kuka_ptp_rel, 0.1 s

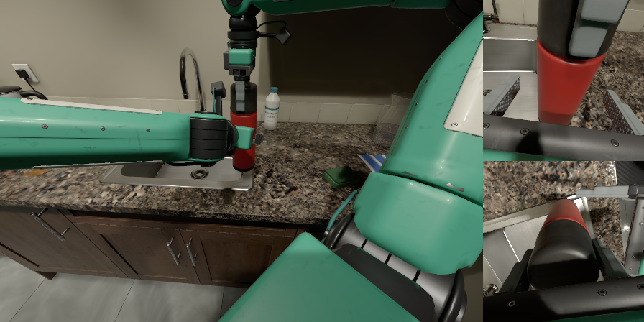R joints -7 139 21 104 138 -87 165, 472 -373 1177, 0 -1 -100, -63 77 0, 73. L joints 120 -9 -98 101 -132 42 -94, 450 -343 1096, 47 -77 -44, -85 -52 0, 110. Torso joints 534. Head -41 38. Camera 120 -60 1338, 59 -52 -61, -66 -75 0

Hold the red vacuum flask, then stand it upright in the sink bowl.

R: PTP_REL {A1 0.02, A2 0.04, A3 -0.08, A4 0.02, A5 0.04, A6 0.05, A7 0.28}
R: GRIP(63.3)
L: PTP_REL {A1 -0.58, A2 -1.06, A3 -0.41, A4 -1.78, A5 -0.11, A6 -0.62, A7 -0.43}
